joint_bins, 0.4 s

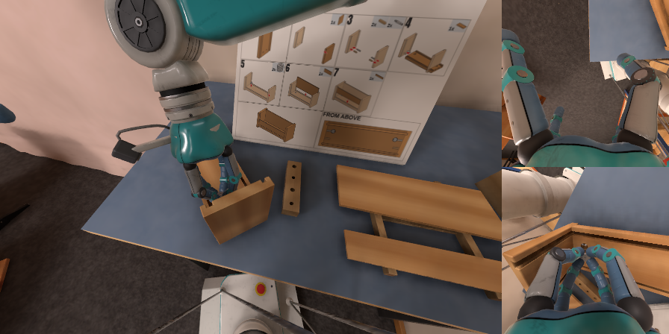R joints 74 4 -88 74 96 -85 106, 293 33 65, -37 -14 -92, 86 -41 -29, 10, tips 0 -11 123, 11 0 124, 0 12 123, -12 0 123. L joints 83 85 -92 141 -95 70 7, 300 301 206, 2 0 -100, 42 -91 1, 112, tips 0 63 123, 96 0 109, 0 -63 124, -95 0 109. Torso joints 523. Base. Head -5 52. Camera 151 -7 309, 61 -5 -79, -9 -100 0

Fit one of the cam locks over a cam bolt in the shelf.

125 129 124 134 123 131 137 0 128 128 128 128 128 128 128 128 128 128 128 128 128 128 128 128 128 128 128 228 128 128 128 128 128 128 128 128 128 128 128 128 128 128 128 128 128 128
